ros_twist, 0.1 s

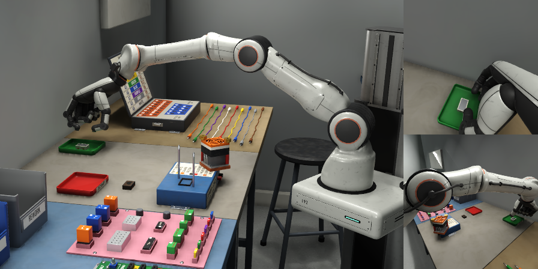R 499 -715 877, 31 20 -93, 51 -86 -2, 24, tips 23 35 155, 24 98 156, 9 62 105, -14 57 94, -30 55 85. Base. Camera 1483 868 1434, -66 -69 -29, -73 69 1

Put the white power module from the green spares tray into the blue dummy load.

twist: {linear: {x: -0.008, y: -0.005, z: -0.003}, angular: {x: 0.01, y: 0.06, z: 0.11}}
gripper: {position: 0.024}
thumb: {thumb_x: 0.000, thumb_y: 0.000, thumb_z: 0.000}
index: {index_x: 0.000, index_y: 0.000, index_z: 0.000}
middle: {middle_x: 0.000, middle_y: 0.000, middle_z: 0.000}
ring: {ring_x: 0.000, ring_y: 0.000, ring_z: 0.000}
little: {little_x: 0.000, little_y: 0.000, little_z: 0.000}
cmd_vel: {linear: {x: 0.000, y: 0.000}, angular: {z: 0.00}}
